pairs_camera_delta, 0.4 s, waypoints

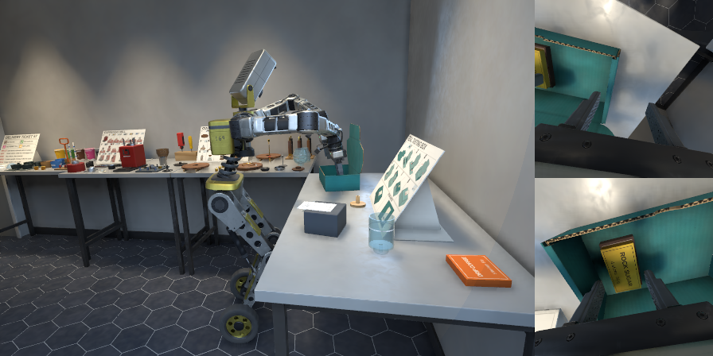R 348 -19 1506, 23 95 22, 5 -23 97, 62. L 325 -122 1691, 24 95 22, 4 -23 97, 70. Base. Camera 418, -6 -97 -23

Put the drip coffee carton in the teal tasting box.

R: position x=-29 y=-53 z=-36 rotation rx=+0.0 ry=+0.0 rz=+0.1 | L: position x=+0 y=+0 z=+0 | base forward=+0 left=+0 turn_left=+0.0
